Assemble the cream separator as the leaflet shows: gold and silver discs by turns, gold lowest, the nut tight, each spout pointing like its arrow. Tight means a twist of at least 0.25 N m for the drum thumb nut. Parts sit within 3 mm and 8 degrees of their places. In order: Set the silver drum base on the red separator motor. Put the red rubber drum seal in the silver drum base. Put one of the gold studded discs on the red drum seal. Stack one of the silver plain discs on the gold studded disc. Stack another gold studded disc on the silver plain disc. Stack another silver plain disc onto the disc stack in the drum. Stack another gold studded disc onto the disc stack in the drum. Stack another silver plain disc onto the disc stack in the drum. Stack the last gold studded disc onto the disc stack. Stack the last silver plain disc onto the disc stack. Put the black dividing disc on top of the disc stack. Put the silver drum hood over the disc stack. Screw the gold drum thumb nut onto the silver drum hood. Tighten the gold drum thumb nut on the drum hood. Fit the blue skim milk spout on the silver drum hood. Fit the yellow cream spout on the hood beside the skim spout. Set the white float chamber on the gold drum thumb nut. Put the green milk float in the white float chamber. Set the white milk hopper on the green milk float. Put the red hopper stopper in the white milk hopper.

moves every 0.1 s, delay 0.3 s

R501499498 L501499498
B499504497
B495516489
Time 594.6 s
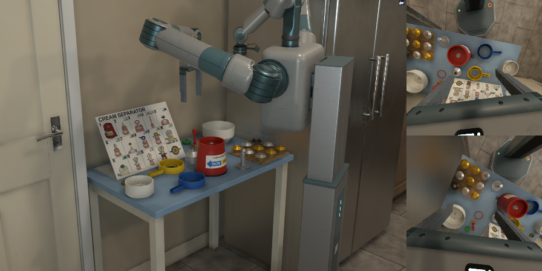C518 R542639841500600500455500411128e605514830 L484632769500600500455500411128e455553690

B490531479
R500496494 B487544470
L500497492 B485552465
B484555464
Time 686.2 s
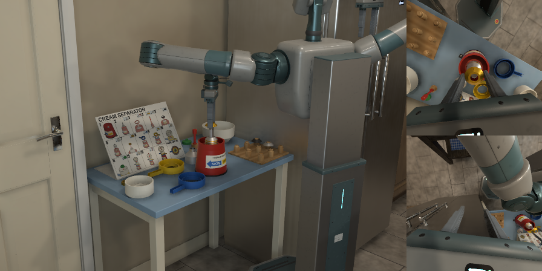C518 R682569810500600500414500449060e749535769 L506669784500600499483499401057e447577729

hold
hold
L502500500
hold
hold
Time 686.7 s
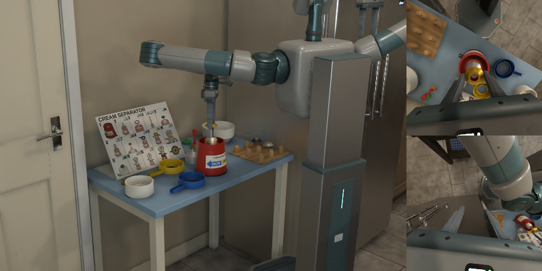C518 R682569809500600500414500449060e749535769 L506669784500600499483499401057e447577729

hold
L500499499
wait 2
L500505499
L501512499
L501518499
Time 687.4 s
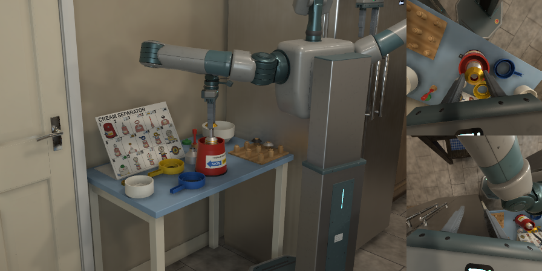C518 R682569810500600500414500449060e749535769 L506669784500600499483499401057e447577729

L501521499
L500524499
L500526499
L500524499
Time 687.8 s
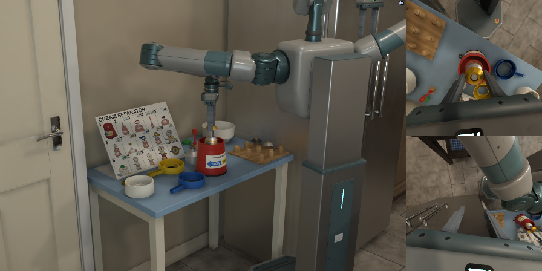C518 R682569810500600500414500449060e749535769 L507673784500600499483499401057e447579730

L500520499
L500512499
hold
L501501498
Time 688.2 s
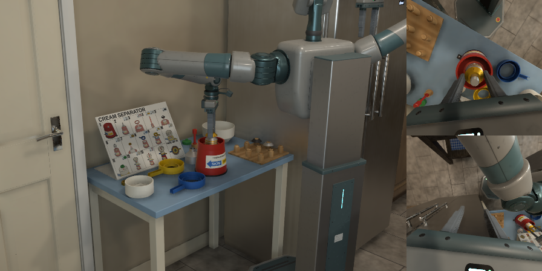C518 R682569810500600500414500449060e749535769 L506681784500600499483499401057e447585732

hold
hold
hold
L500499499500500500510
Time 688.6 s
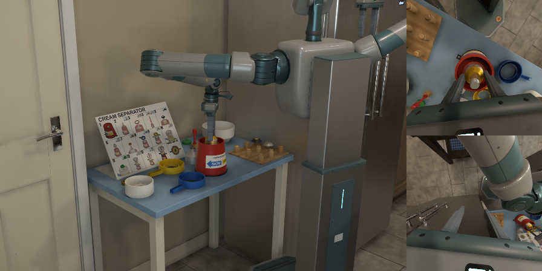C518 R682569810500600500414500449060e749535769 L507684784500600499483499401057e447587732

Le501498502
hold
hold
L501492500
L500479500
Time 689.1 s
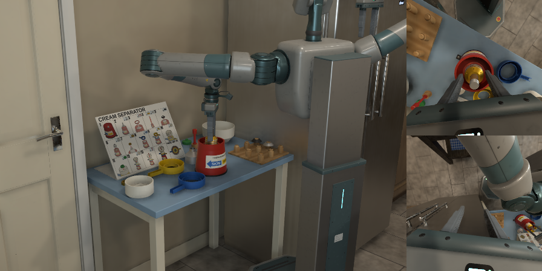C518 R682570810500600500414500449060e749535769 L507684784500600499483499401067e447587732

L501463500e501478495
L502450501e501471493
L511451508500500500503e505469510
L524462520e509474534
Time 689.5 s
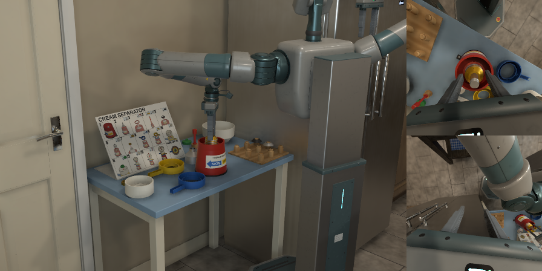C518 R682569810500600500414500449060e749535769 L507681784500600499483499401067e447585732

L536479532e515482559
L545496541e522492576
L550508545500500500500e527501581
L552516546e531508580
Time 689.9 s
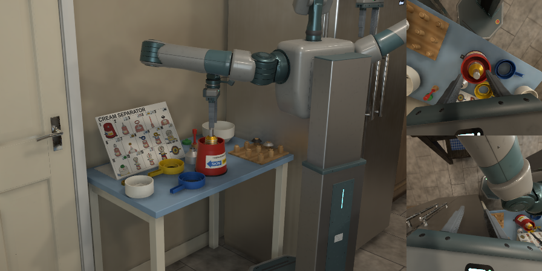C518 R682569809500600500414500449060e749535769 L509666786500600499483499401070e448576733

L551521544e536514576
L550524544e536518569
L550526543e540520565
L549528543
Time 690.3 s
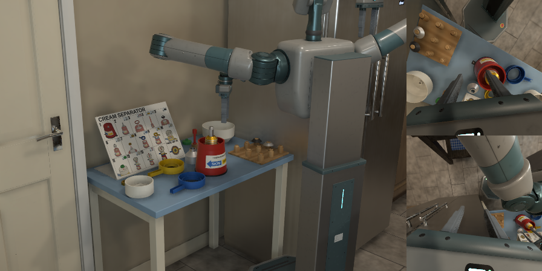C518 R683570810500600500414500449060e749535769 L527668803500600498483498401070e459575766

L548529543
L547530543
L547531543
L547532542
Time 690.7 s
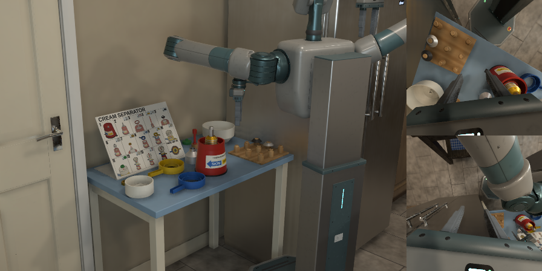C518 R683570810500600500414500449060e749535769 L542676816500600498483498401070e470580783

L546533542e551528539
L546533542
L545534541
L545535541
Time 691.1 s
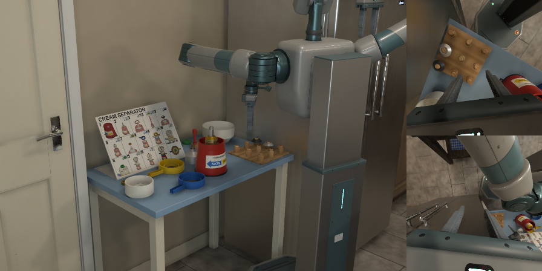C518 R683570810500600500414500449060e749535769 L560687833500600498484498401070e490592802

L540534537
L534532532
L524525523
L513515513
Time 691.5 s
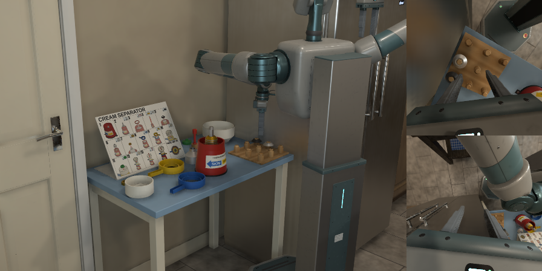C518 R683570810500600500414500449060e749535768 L575699847500600498484498401070e507602812

hold
hold
hold
hold
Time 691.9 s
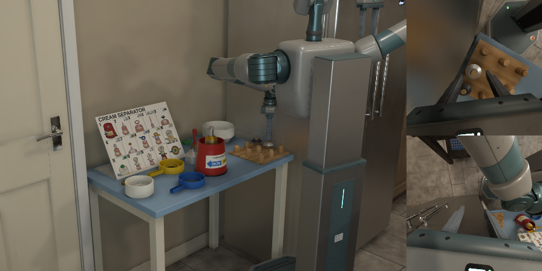C518 R683570810500600500414500449060e749535768 L583707854500600498483498401070e515608815

hold
hold
L499499499
hold
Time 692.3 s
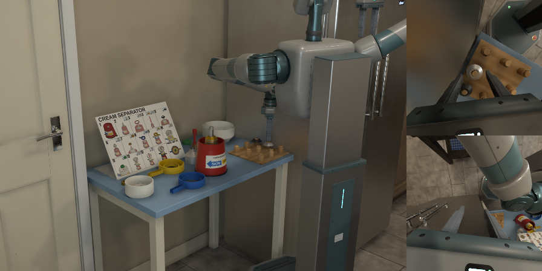C518 R683570810500600500414500449060e749535768 L583707854500600499483499401070e516608815

hold
L498509498
L498519498
L498526497
L499524498
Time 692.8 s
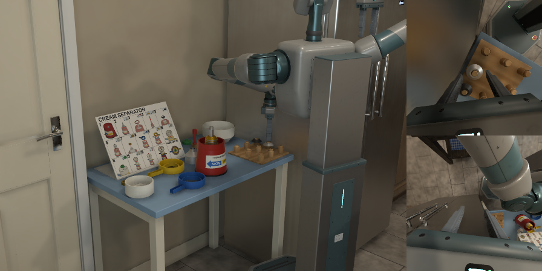C518 R683570810500600500414500449060e749535768 L583707854500600499483499401070e516608815

L499516499
L500508499
hold
L500500499501500500483
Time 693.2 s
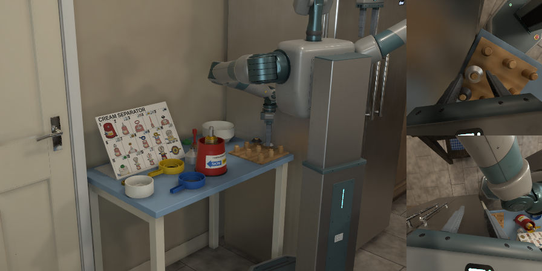C518 R683570810500600500414500449060e749535768 L583716854500600498484499401070e517614814

hold
hold
hold
L499498498
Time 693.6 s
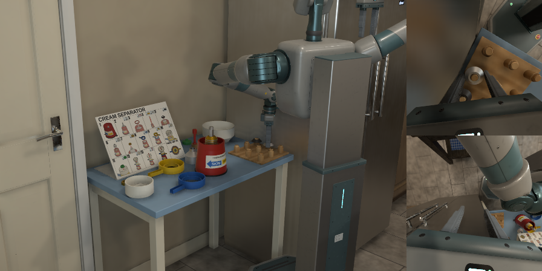C518 R683570810500600500414500449060e749535768 L583717854500600499483499401057e517614814

L499491498
L499481498
L494466494
L488456488
L477451478
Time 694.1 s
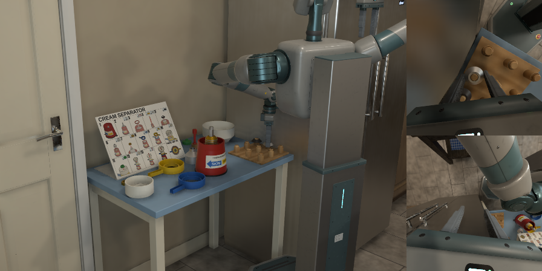C518 R683570810500600500414500449060e749535768 L583715854500600499483499401057e517614814

L468452470499500500500
L461455464e455462481
L458458460
L456461459
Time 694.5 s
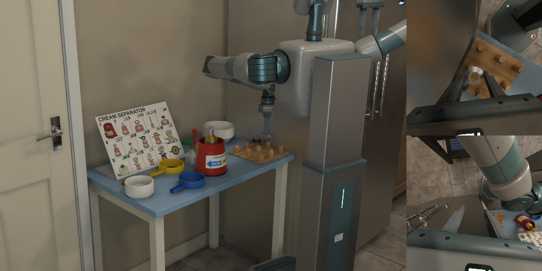C518 R683570810500600500414500449060e749535768 L577700849500600500483500401057e506602811

L456464457
L455467456
L454468456
L452470455e455474456
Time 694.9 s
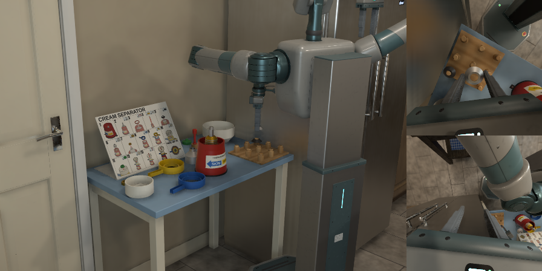C518 R683570810500600500414500449060e749535769 L564688837500600500483500401057e494593805

L452471455e456475452
L451473454e457477447
L451475454e459480443
L451477453e459482437
